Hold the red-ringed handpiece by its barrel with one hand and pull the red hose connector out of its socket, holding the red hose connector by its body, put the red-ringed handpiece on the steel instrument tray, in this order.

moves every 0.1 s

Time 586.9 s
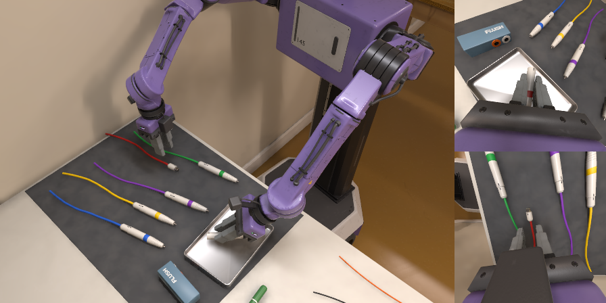C548 R458721453511599492445500416026e484645531 L497731389430571499498500600016e581632429

R495483503 L502514496
R498490502 L501511499
L500508500
L500504501
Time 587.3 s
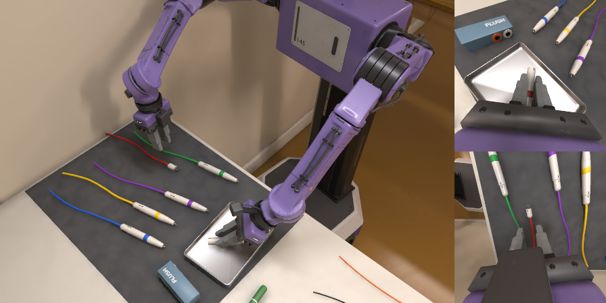C548 R457717454511599493445500416026e484643532 L497735388429571498497500600016e581636427

hold
hold
hold
hold
L500500500500500500517
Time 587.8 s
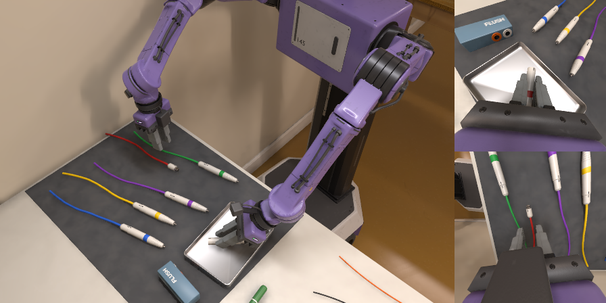C548 R457717454512599493445500416026e484643532 L497735389429571498497500600016e581636426

hold
hold
hold
L502496500
L505489501
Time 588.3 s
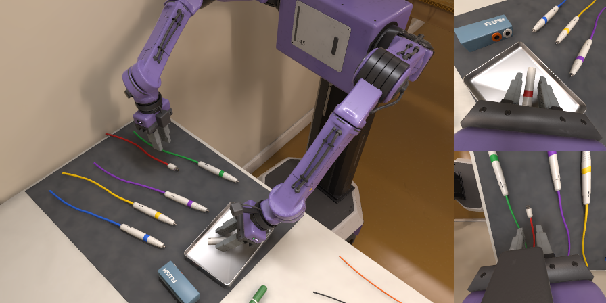C548 R457717454512599493445500416026e484643532 L497735389429571498497500600033e581636426

L511478501e507479507
L516467501
L520460501
L521457500
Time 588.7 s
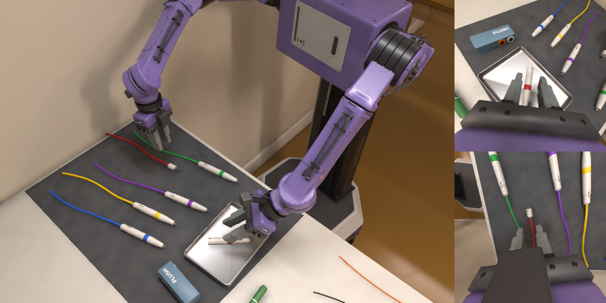C548 R457717454512599493445500416026e484643532 L503724389429571497497500600033e585627429

L520460500
L517467500
L511477500
L506488500
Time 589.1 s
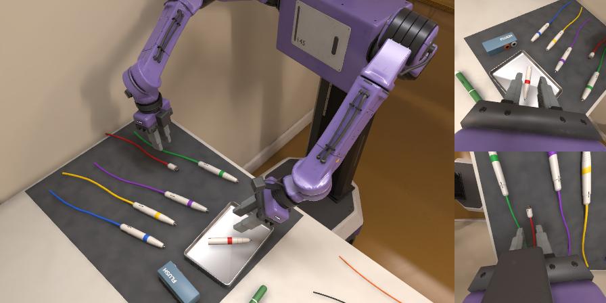C548 R457717454512599493445500416026e484643532 L508713389429571498497500600033e591618433

hold
hold
hold
hold
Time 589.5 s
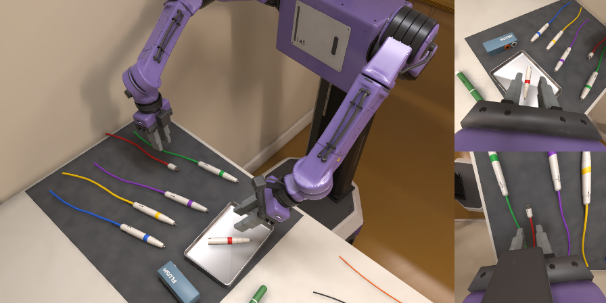C548 R457717454512599493445500416026e484643532 L508713389429571498497500600033e591617434

hold
hold
hold
hold
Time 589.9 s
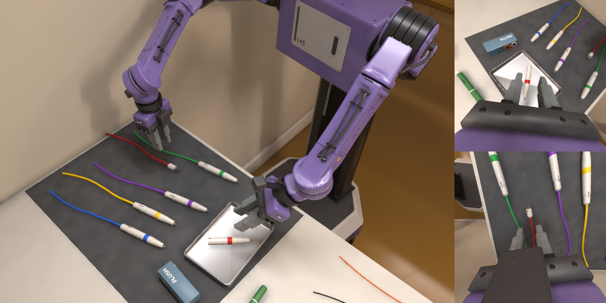C548 R457717454512599493445500416026e484643532 L508713389429571498497500600033e591617434

hold
